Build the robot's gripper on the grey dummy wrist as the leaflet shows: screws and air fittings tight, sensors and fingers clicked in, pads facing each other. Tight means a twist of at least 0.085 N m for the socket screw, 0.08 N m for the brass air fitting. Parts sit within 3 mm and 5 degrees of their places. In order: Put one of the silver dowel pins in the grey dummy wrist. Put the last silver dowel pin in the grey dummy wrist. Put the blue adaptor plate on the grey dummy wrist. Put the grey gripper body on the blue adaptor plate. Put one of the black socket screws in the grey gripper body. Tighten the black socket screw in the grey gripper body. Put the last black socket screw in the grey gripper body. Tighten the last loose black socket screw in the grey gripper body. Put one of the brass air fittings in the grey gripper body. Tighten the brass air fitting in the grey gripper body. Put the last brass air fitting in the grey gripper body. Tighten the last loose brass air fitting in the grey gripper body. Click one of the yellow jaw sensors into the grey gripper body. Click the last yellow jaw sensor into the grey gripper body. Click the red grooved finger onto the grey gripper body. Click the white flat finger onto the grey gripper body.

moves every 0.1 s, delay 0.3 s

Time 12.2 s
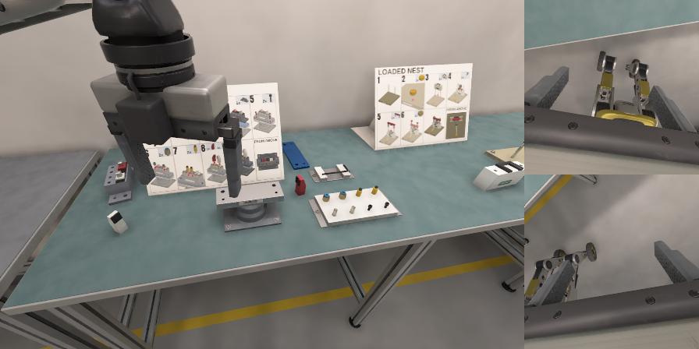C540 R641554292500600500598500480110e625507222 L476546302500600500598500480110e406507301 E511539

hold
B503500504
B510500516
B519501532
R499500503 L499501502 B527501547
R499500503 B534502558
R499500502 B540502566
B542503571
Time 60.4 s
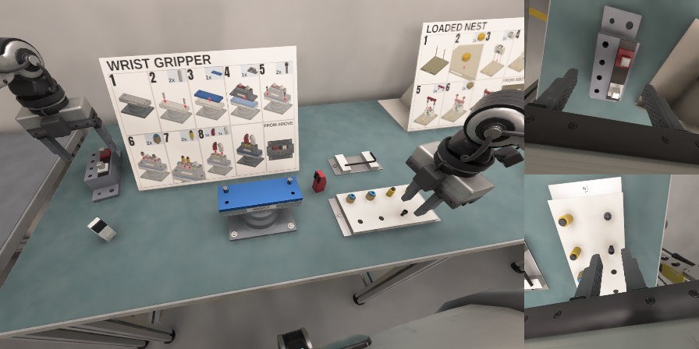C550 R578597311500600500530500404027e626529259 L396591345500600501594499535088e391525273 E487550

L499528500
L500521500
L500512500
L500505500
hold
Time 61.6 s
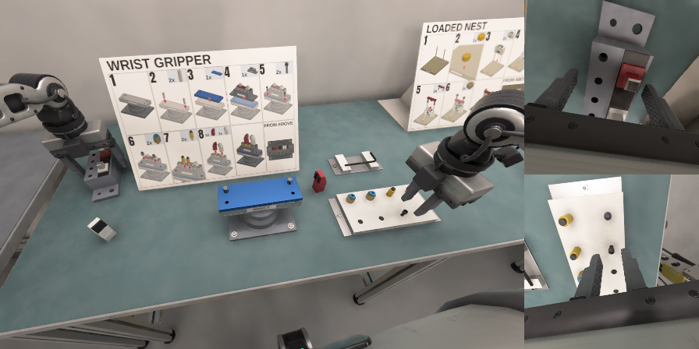C550 R578597311500600500530500404027e626529259 L396605345500600500593501536088e393532275 E487550

L500500500500500500460
L500500500500500500490
L500500500500500500490
L500494500500500500490
L500485500
L500467501
L501449501e496473496
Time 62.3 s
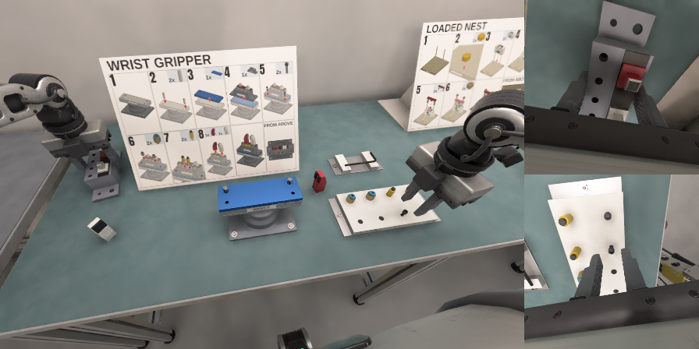C550 R578597311500600500530500404027e626529259 L396605344500600499593501536058e393532274 E487550

L502436500501498500500e496468496
L502433498500494500500e498469495
L509436494500488500500e498471493
L520440488500483500500e497471490
L532447481501481500500e495473487
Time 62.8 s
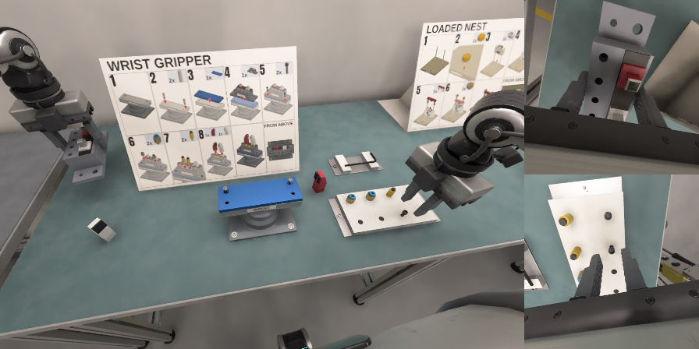C550 R578597311500600500530500404027e626529259 L396580344500600499592501539058e391520272 E487550

L541455476501480500500e495477487
L548465474500480500500e498480490
L552472473500480499500e501483494
L556478474500480499500e505483497
L558482475500480499500e510483503
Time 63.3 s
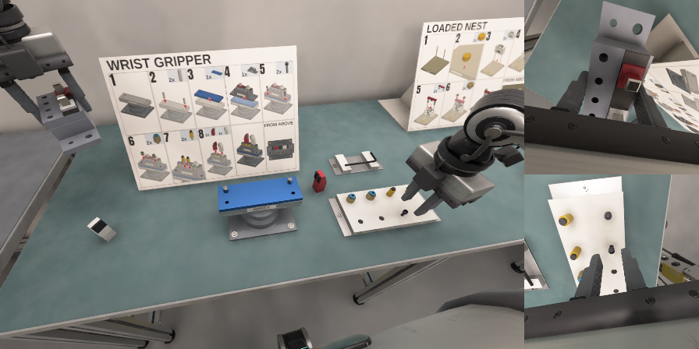C550 R578597311500600500530500404027e626529259 L416554333499600500571501571058e389507266 E487550

L560486478500480500500e515483508
L562490480500480500500e520484512
L563493483500480499500e526484516
L564496485500480499500e531484518
L564498488500480499500e537485520
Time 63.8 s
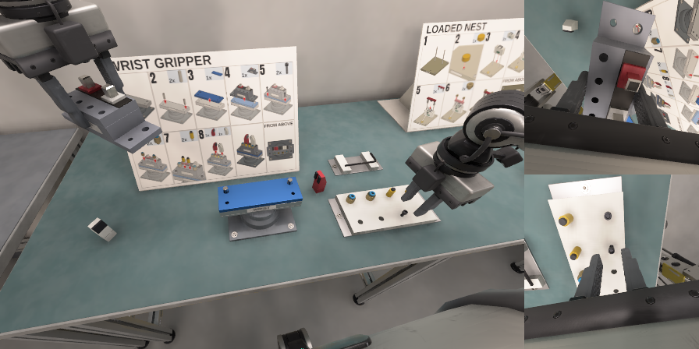C550 R578597311500600500530500404027e626529259 L444547321499600500543500590058e395498269 E487550

L565501491500480499500e542487520
L565503494500480499500e547489520
L564506496501480500500e550492519
L557515498501482500500e547499517
L546529499500485499500e538507515
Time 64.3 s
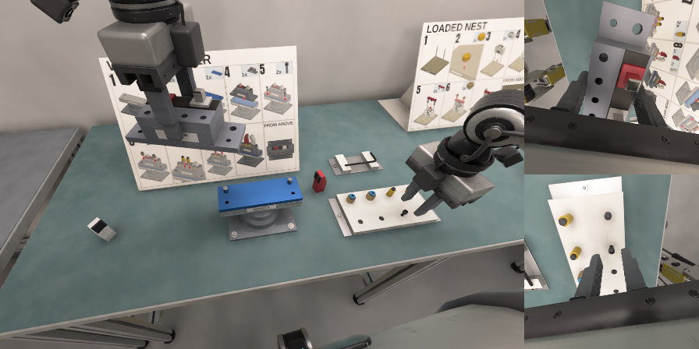C550 R578597311500600500530500404027e626529259 L478548316500600500507500600058e416491279 E487550

L529542500500490499500e525514514
L512549501e512519513
L502545500500499499500e504519510
L500531500
L500517500
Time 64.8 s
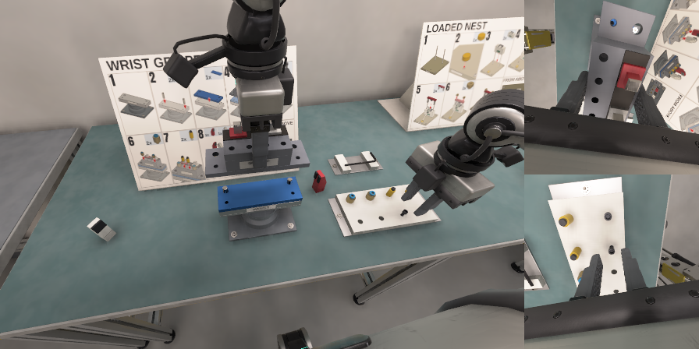C550 R578597311500600500530500404027e626529259 L498566315499600500484500599058e433495287 E487550

L500508500
L500504500
hold
hold
hold
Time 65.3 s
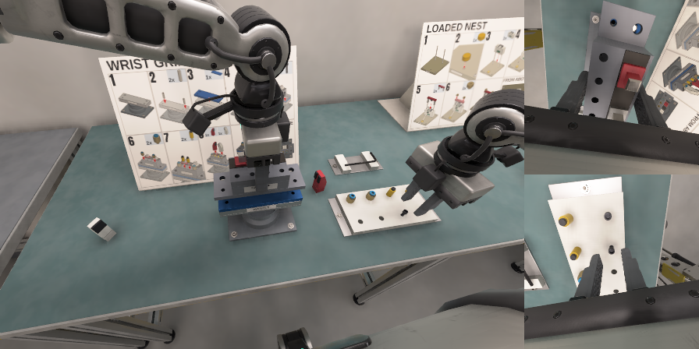C550 R578597311500600500530500404027e626529259 L498576315500600500484500599058e434500289 E487550

hold
L500504500
L500511500
L500511500
L500506500
L500503500
L500502499
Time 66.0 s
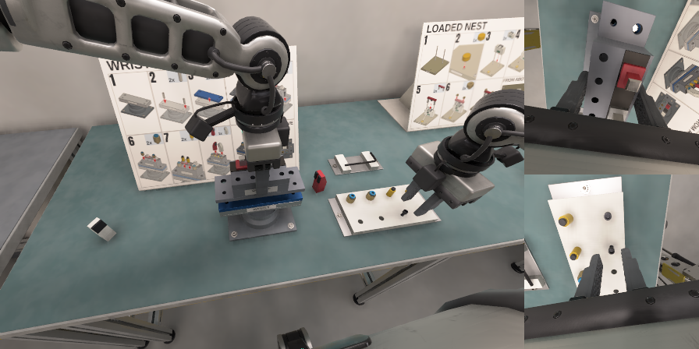C550 R578597311500600500530500404027e626529259 L498580315500600500484500599058e434502290 E487550

hold
hold
hold
hold
hold
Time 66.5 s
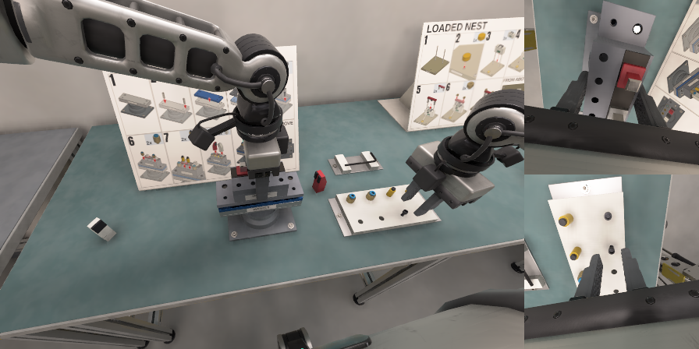C550 R578597311500600500530500404027e626529259 L498582315500600500484500599058e434503290 E487550

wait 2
L501499500
L501501500
L500502499
L500501499
hold
L500501500500500500517
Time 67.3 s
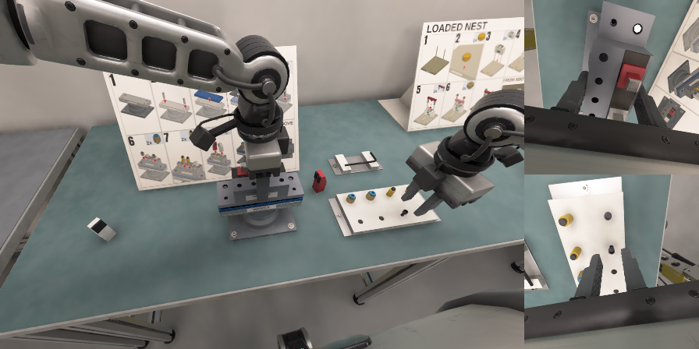C550 R578597311500600500530500404027e626529259 L498583315500600500484500599058e434504291 E487550

L500500500
hold
hold
L500499499
L500491499
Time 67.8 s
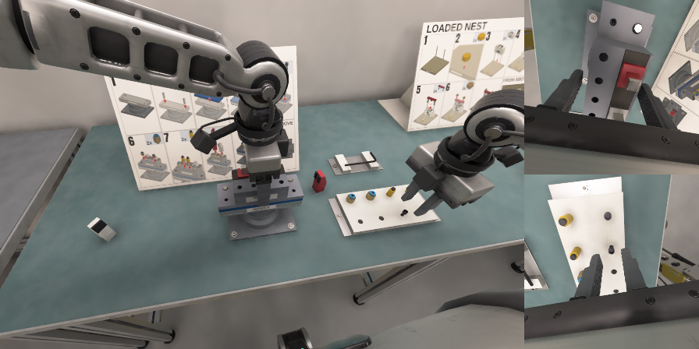C550 R578597311500600500530500404027e626529259 L498584315500600500484500599075e435504291 E487550

L498480499
L488469498
L474463495
L459469492
L447480489500500501471e454486477
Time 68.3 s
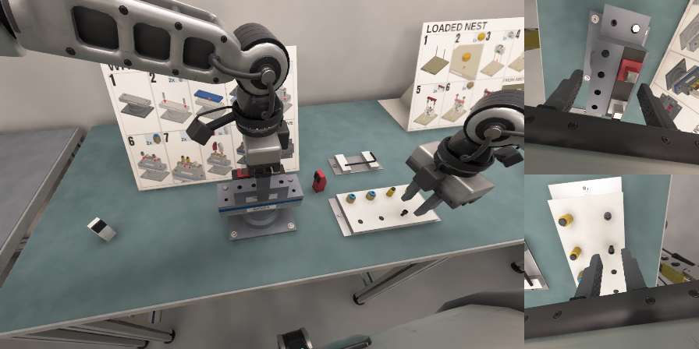C550 R578597311500600500530500404027e626529259 L496576315500600500484500599075e431500289 E487550

L440488488499501501500e449491472
L439492488e448497469
L438495488e449503466
L438497487e452506462
L438499487e456509459
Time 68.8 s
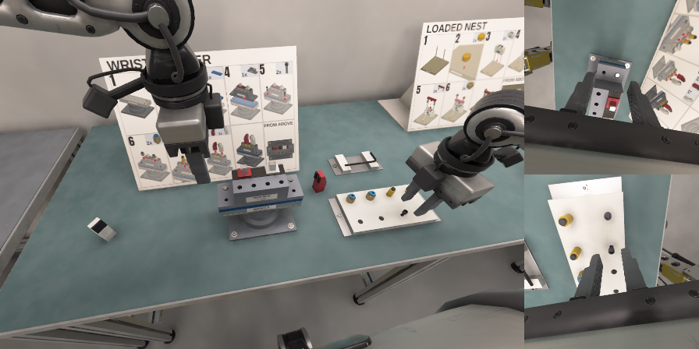C550 R578597311500600500530500404027e626529259 L468565309500600500485500599046e407494275 E487550

L438501488e460512457
L438503488500501500500
R500501500 L439505488
R499509500 L443507488
R499517500 L449510490
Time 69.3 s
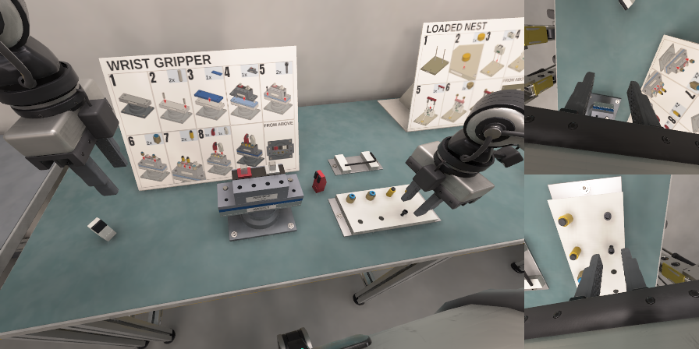C550 R578597311500600500530500404027e626529259 L435565302501600500485500599046e383500253 E487550

R500516500 L463510493
R501511500 L477510496
R500506500 L489507499
L495505500
L499503500
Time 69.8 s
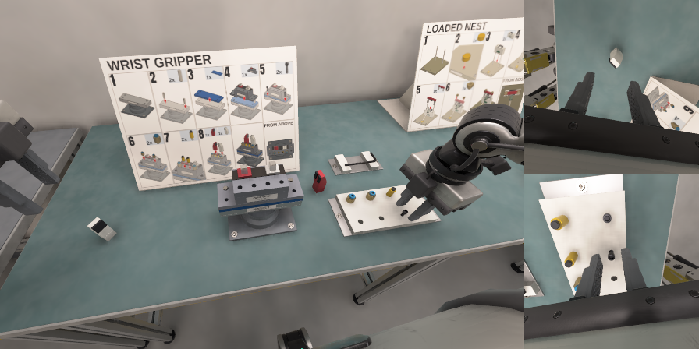C550 R578603311500600500530500404027e626529261 L412569298501600500486500599046e374510237 E487550

hold
hold
L500500500
R500500500500500500473
hold
hold
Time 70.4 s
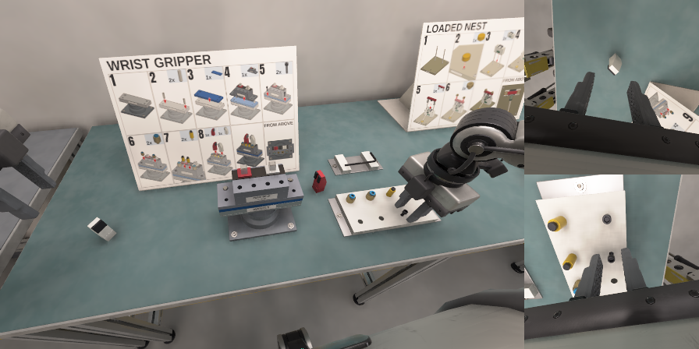C550 R578603311500600500530500404027e626529261 L412570298500600500486500599046e374511236 E487550

hold
R500499500
R500492500
R498482500
R487473501500499500500
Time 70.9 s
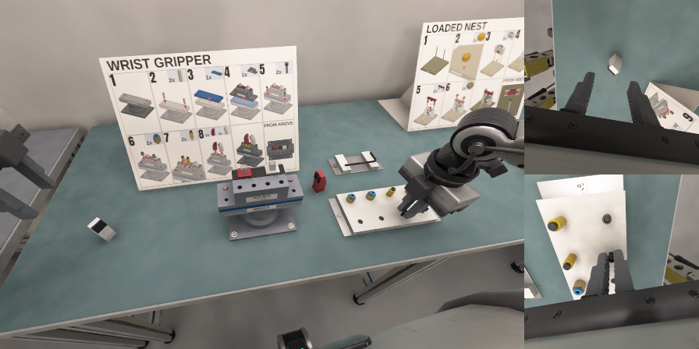C550 R578603311500600500530500404009e626529261 L412570297500600500486500599046e374511236 E487550

R474468501500498500500
R460468502499497500500
R452472503499497500500
R448475504500497500500e480489551 Le500500500
R446477503500497500500e475483552
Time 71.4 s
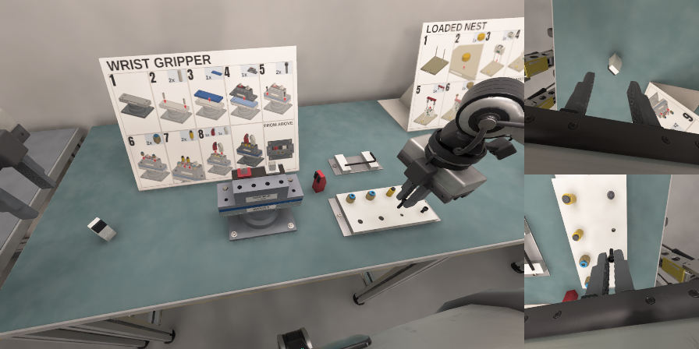C550 R568589312500600500532500405009e624528267 L412570298500600500486500599046e374511236 E487550

R446479503500497500500
R445482502500497501500
R444484503500497501500
R445487503500497501500
R450494503500497501500
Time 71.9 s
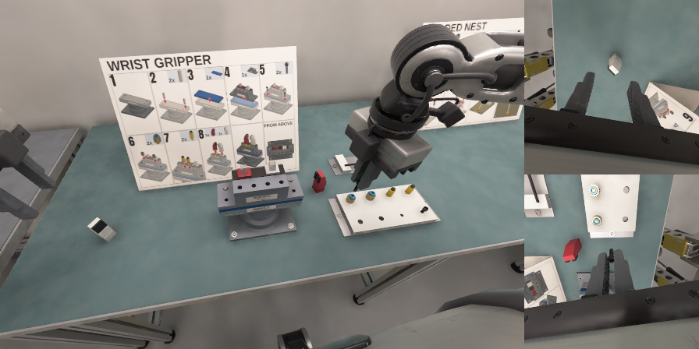C550 R539577313501600500537500407009e609521295 L412571297500600500486500599046e374511236 E487550

R458501502500498501500
R476508501
R492512500e493501504
R500511500 Le501496500
R500506500
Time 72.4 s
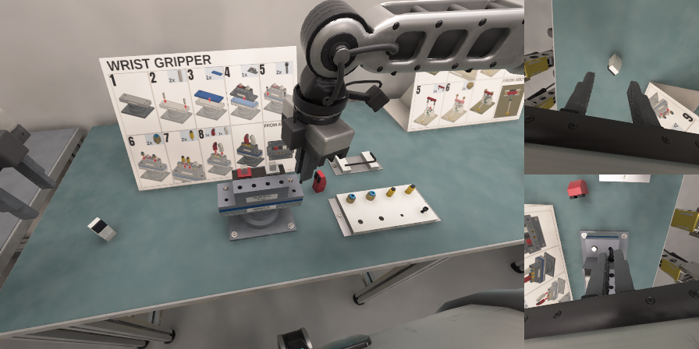C550 R516575315500600500541500409009e588518311 L412571297500600500486500599046e374511236 E487550

R500503500
hold
hold
R499502500
R498504500500499500500
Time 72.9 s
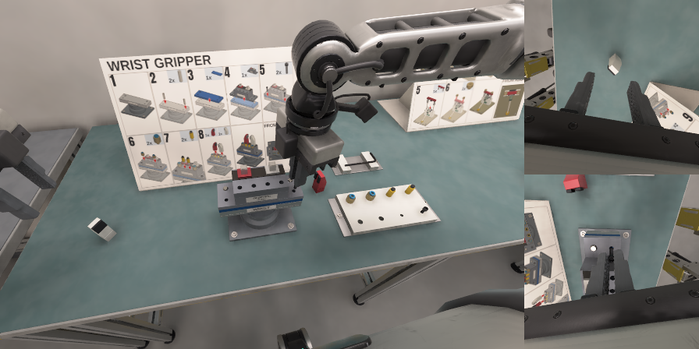C550 R516579315500600500541500409009e588518311 L412571298500600500486500599046e374510236 E487550

R498505500
R499505500
R500505500
R501505500
hold
hold
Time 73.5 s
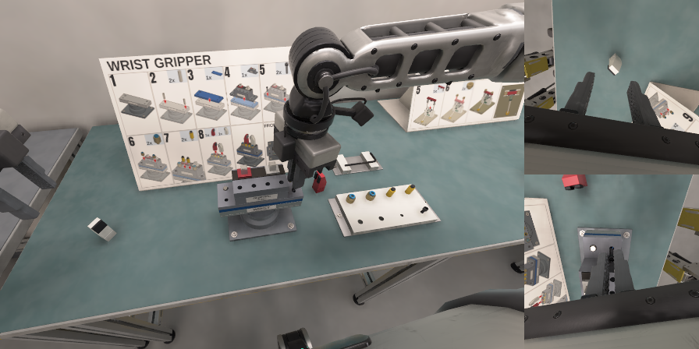C550 R515581314500600500542500409009e587519312 L412571298500600500486500599046e374510236 E487550

hold
R500504500
R500507500
R500508500
R500507501
